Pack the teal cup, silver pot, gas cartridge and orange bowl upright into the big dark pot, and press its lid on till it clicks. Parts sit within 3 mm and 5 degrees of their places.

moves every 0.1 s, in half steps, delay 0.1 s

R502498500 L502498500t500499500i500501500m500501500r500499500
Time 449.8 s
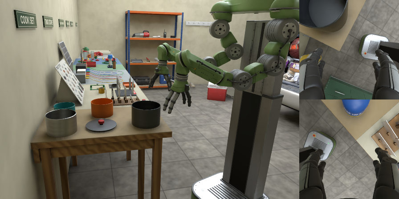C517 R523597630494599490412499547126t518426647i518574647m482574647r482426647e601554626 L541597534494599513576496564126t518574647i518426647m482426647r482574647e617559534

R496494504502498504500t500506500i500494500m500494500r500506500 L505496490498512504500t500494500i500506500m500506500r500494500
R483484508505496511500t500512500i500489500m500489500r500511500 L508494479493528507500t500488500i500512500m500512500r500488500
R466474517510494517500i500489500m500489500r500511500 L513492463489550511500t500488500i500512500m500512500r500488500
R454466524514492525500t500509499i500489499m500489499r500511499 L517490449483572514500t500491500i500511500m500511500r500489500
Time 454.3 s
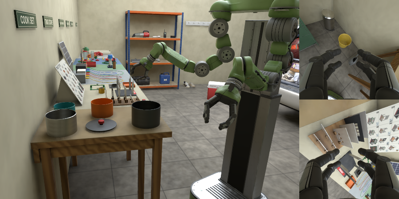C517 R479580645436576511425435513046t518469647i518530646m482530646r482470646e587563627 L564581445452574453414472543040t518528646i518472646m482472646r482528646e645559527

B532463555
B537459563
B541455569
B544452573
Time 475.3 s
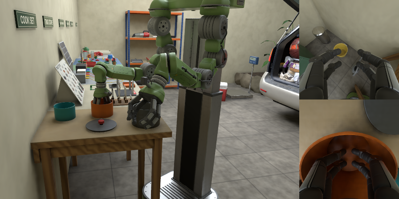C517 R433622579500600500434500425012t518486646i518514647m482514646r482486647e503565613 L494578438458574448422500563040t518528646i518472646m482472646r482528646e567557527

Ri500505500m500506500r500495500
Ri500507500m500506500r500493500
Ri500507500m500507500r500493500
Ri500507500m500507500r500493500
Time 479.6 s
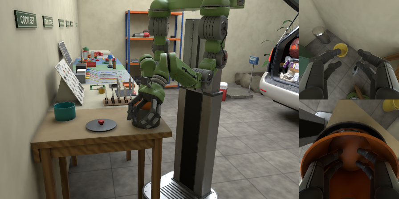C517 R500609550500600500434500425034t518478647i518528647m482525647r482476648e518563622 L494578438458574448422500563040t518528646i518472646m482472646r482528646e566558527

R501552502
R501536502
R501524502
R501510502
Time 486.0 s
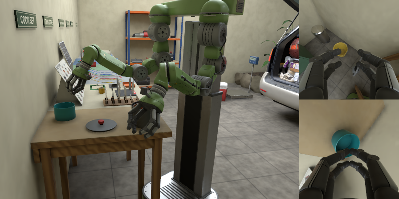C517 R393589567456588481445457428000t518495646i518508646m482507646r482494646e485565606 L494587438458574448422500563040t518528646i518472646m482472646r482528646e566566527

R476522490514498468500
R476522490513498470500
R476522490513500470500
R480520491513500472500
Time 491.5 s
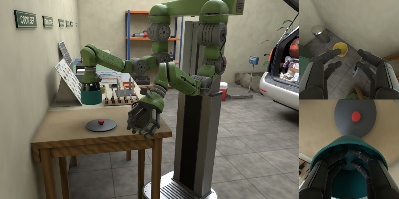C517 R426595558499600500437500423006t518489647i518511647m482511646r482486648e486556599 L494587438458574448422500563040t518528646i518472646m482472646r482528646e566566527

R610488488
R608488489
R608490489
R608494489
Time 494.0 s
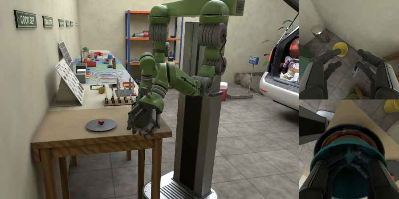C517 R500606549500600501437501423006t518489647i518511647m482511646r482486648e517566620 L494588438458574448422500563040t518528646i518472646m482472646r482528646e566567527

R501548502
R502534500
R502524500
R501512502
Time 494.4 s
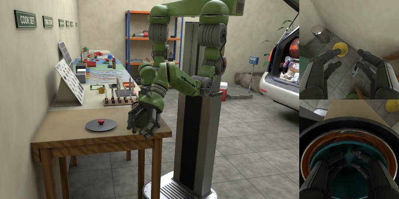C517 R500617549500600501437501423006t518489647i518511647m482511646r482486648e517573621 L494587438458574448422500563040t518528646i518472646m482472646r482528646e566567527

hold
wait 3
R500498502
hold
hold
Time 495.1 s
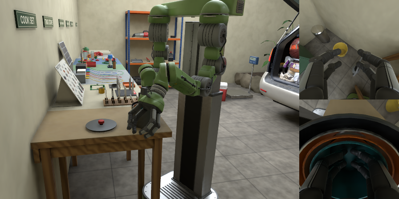C517 R500619549500600501437501423006t518489647i518511647m482511646r482486648e517574622 L494587438458574448422500563040t518528646i518472646m482472646r482528646e566567527

hold
R500498502t500507499i500495500m500496500r500508499
R500492502 L501498504
R501474502498500501500 L499498522498504500500
R500456502497502503500i500495499m500495500r500507499 L497498545498508500500
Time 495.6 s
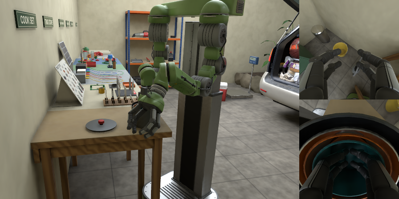C517 R500618549500600501436501423000t518494647i518508647m482509646r482491647e517574622 L494587439457574448423500563040t518528646i518472646m482472646r482528646e566567527

R494432501494504507500t500501499i500498499m500498500r500502499 L495496569500514500500
R484414498491508510500t500508496i500488495m500491496r500510495 L493494589500518500500
R466408494491510512500t500515493i500479489m500481490r500519490 L492494599500520500500
R449414490490510514500t500519490i500473484m500475485r500525485e497478489 L492496601500520500500e540496547
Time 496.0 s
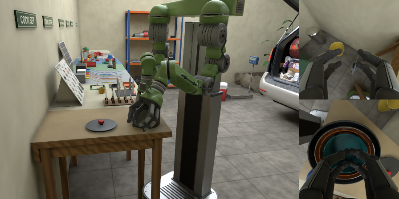C517 R497602549494600495434493426000t518495646i518507647m482507646r482494646e517569622 L492587455452574453430501571040t518528646i518472646m482472646r482528646e571568535

R435424486490510514500m500476486 L492498601502520500500
R423436485490510514500t500511494i500482491m500485492r500515492e493466480 L489498602502522500500e523500522
R415448487490508516500t500504498i500493497m500496498r500505498e491474479 L489498602502522500500
R410456488488508516500t500501499i500496498m500499499r500502499e485492476 L491498603500520502500
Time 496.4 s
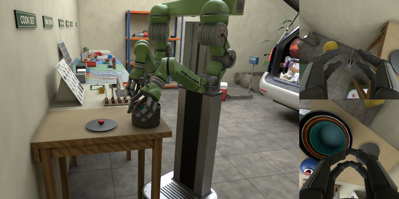C517 R481586545483598489430480432000t518496646i518507646m482506646r482495646e516562617 L490586477446574461442501581040t518528646i518472646m482472646r482528646e580568544

R405464493488510516500r500501499 L491498603500522500500e539506518
R402472497488510516500t500502498i500496498 L491496603502522500500
R401478500488510516500 L491496603502522500500
R399482502488510516500 L489496602502522500500
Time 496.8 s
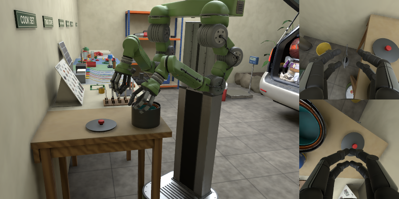C517 R460579544472594482428467439000t518494646i518507646m482507646r482494646e512562611 L488586499440574469455501589040t518528646i518472646m482472646r482528646e589570548

R398488506488510516500r500503499 L489498602502520500500
R398492512490510516500e472514487 L489498602500520500500
R399496516490508516500i500497498 L491498603500522500500
R400498521488508516500 L491496603502522500500
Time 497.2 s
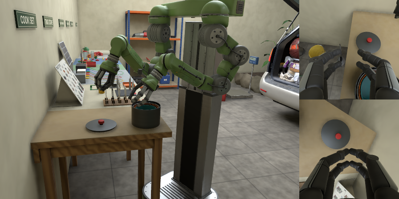C517 R437577545461589477428455447000t518494646i518507646m482507646r482494646e505565606 L486585521436574478469501595040t518528646i518472646m482472646r482528646e595569546

R401500525488510516500t500502499 L491496605502522500500
R403504528488510516500 L491498603502522500500
R406506531488510516500t500502499 L490498599502520500500
R411506534488510516500 L491496595502520500500
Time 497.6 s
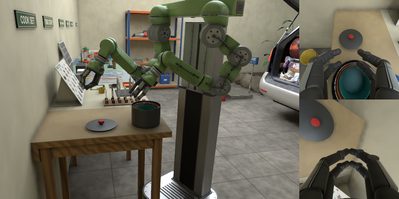C517 R415577551451583473430444456000t518494646i518507646m482507646r482494646e498568605 L484585543434574489484501599040t518528646i518472646m482472646r482528646e596569541

R424506533490508514500m500497499 L494496583500518500500
R438504528491506512500 L495498569500514500500
R456502520494504509500e490502508 L496498550502510500500
R472502514497504505500 L498498534502508500500
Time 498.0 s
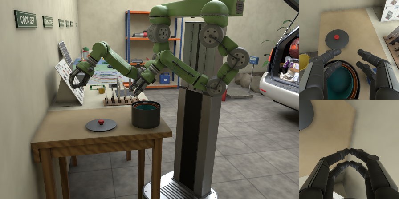C517 R399578557442576471433435464000t518494646i518507646m482507646r482494646e493571606 L482584560433574496495501600040t518528646i518472646m482472646r482528646e591569539

R488500507497502503500 L502498517
L503500505
R502498500r500504499
hold
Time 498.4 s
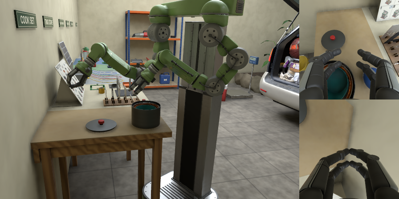C517 R396578558441575470433434466000t518494646i518507646m482507646r482494646e492571607 L481584564433574498498500600040t518528646i518472646m482472646r482528646e589569539

hold
hold
hold
R504498499
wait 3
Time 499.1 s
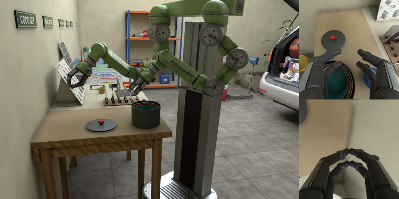C517 R396578558441575470433434466000t518494646i518507646m482508646r482495646e492571607 L481584564433574498498500600040t518528646i518472646m482472646r482528646e589569539

B496499498
B484495491
B469490483
B457486476
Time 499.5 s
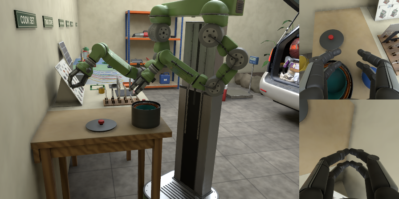C517 R397579563440575472433434467000t518494646i518507646m482508646r482495646e494571610 L482585567433574500500500600040t518528646i518472646m482472646r482528646e590569541

B453485474
B456486476
B466489481
R492506487 Le493520505 B482494489
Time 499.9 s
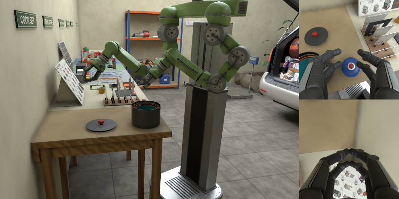C517 R409577596438574475431433473000t518494646i518507646m482508646r482495646e507571632 L494584594432573504507501600040t518528646i518472646m482472646r482528646e598569555

Re500498500 Le491524505
Rm500496499
hold
hold
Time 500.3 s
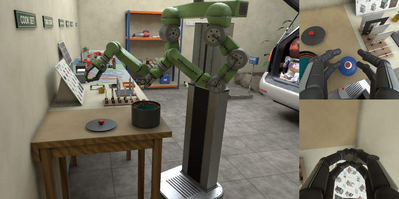C517 R409578597438575477430434473000t518494646i518507646m482508646r482495646e509571637 L494585594433574505508500600040t518528646i518472646m482472646r482528646e598572560

hold
hold
hold
hold
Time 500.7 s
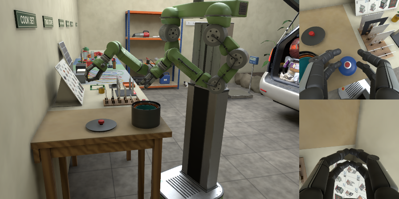C517 R410577599438575476430433473000t518494646i518507646m482507646r482494646e510571637 L495584595432574505508501600040t518528646i518472646m482472646r482528646e598572559

hold
L499504496
L500518498
L500532498
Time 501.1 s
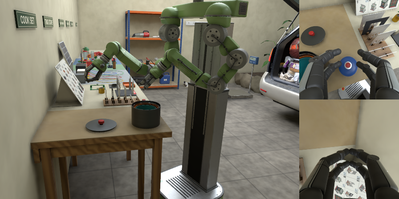C517 R409578598438575477430434473000t518494646i518507646m482507646r482494646e510571637 L494585594433574505508500600040t518528646i518472646m482472646r482528646e598572560

L500534498
L500530498502498500500
L501516496
L500504498
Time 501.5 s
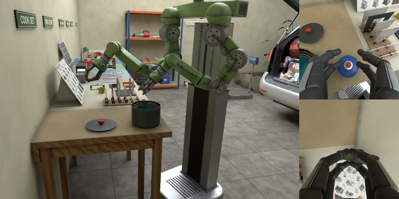C517 R409578598438575476430434473000t518494646i518507646m482507646r482494646e510571637 L494592594433574505507500600040t518528646i518472646m482472646r482528646e600574559

hold
hold
hold
hold
L502518500
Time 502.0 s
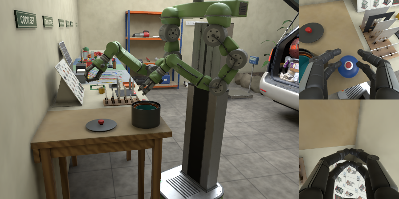C517 R409578598438575477430434473000t518494646i518507646m482507646r482494646e510571637 L494592594433574505507500600040t518528646i518472646m482472646r482528646e600574559

L502536500
L502542500
L502540500
L502532500
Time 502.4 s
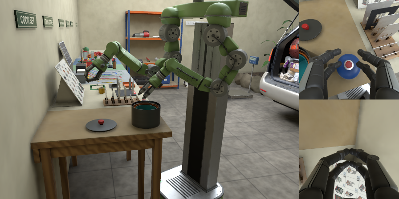C517 R409578598438575477430434473000t518494646i518507646m482507646r482494646e510571637 L493600594433574505507500600040t518528646i518472646m482472646r482528646e602575558

L502522500
L502512500
hold
hold
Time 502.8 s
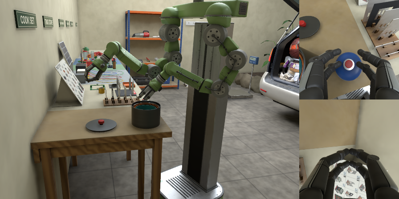C517 R409578598438575477430434473000t518494646i518507646m482507646r482494646e510571637 L493604594433574505507500600040t518528646i518472646m482472646r482528646e603576558

Lm500510500r500490500
Lm500517496r500483496
Lm500519494r500481494
Lm500519493r500481493
Lm500518492r500482492
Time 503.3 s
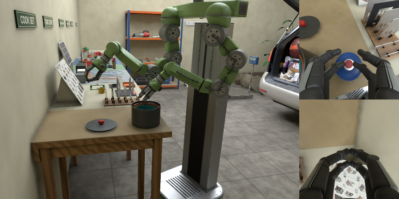C517 R409578598438575477430434473000t518494646i518507646m482507646r482494646e510571637 L493604594433574505507500600040t518528646i518472646m482482645r482518645e603576558

hold
Lm500518492
hold
Lr500485494
hold
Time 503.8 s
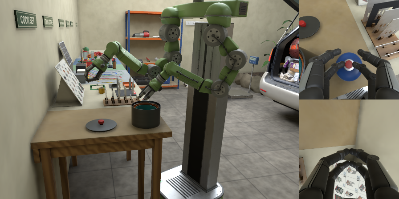C517 R409578598438575477430434473000t518494646i518507646m482507646r482494646e510571637 L493604594433574505507500600040t518528646i518472646m482482645r482516644e603576558

hold
L502486500
L502470500
L502448500
L504436501
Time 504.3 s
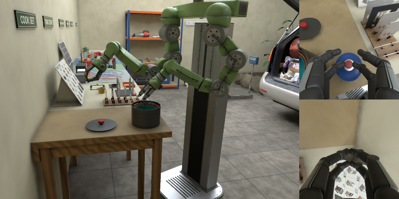C517 R409578598438575477430434473000t518494646i518507646m482507646r482494646e510571637 L493600594433574505507500600040t518528646i518472646m482484644r482516644e602576558

L504432501500496500500
Rr500503498 L503434496500490500500
L501436490500486500500
L502438482498486500500
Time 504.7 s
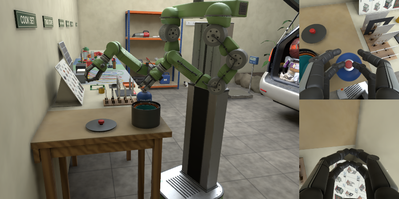C517 R409578598438575477430434473000t518494646i518507646m482507646r482494646e510571637 L494586593432574502503499600040t518528646i518472646m482484644r482516644e598573559

Rm500497498 L507438467498484500500
L507438448500482500500
L508450426500478500500
L510466411500476500500
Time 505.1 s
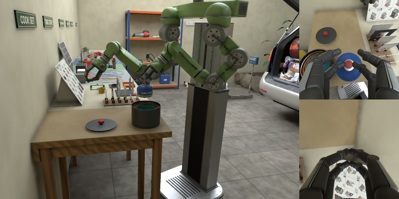C517 R409578598438575476430434473000t518494646i518507646m482507646r482494646e510571637 L494573584433574494490499600040t518528646i518472646m482484644r482516644e595569561

L511486405500478500500
Re500498500 L511500407498480500500e513512506
L511508417498480500500
L510508431498482500500
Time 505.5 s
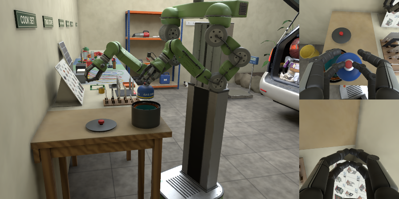C517 R409578598438575477430434473000t518494646i518507646m482507646r482494646e510571637 L496571563435574483475499597040t518528646i518472646m482484644r482516644e598569562

L506506442498486500500
L506506454498488500500
L505504466500492502500
L505502478500494502500
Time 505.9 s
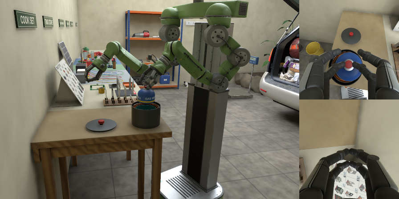C517 R409578598438575477430434473000t518494646i518507646m482507646r482494646e510571637 L497572551437574477465500594040t518528646i518472646m482484644r482516644e600570564

L504500488
hold
hold
hold
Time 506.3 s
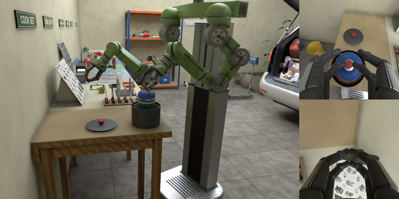C517 R409578598438575477430434473000t518494646i518507646m482507646r482494646e510571637 L497573549437573475463500593040t518528646i518472646m482484644r482516644e600571564

hold
L504506501
L502516502
L502528502
L502538502
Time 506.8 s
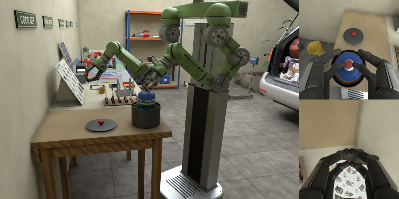C517 R409578598438575477430434473000t518494646i518507646m482507646r482494646e510571637 L497575549437573475463500593040t518528646i518472646m482484644r482516644e601571564

L502552500
L502560500
L504562501
L504558501
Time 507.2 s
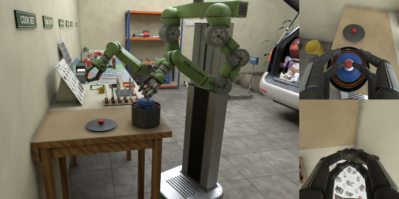C517 R409578598438575477430434473000t518494646i518507646m482507646r482494646e510571637 L497586549437574475463500593040t518528646i518472646m482484644r482516644e606574564

L502548502
L502538500
L504530501
L504520501
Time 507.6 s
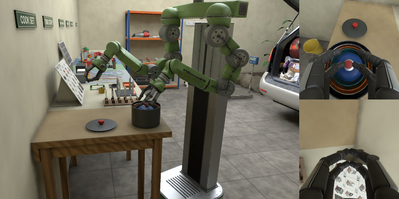C517 R409578598438575477430434473000t518494646i518507646m482507646r482494646e510571637 L497597549437573475463500593040t518528646i518472646m482484644r482516644e610577564

Rm500496499r500504499 L502510502
hold
hold
hold
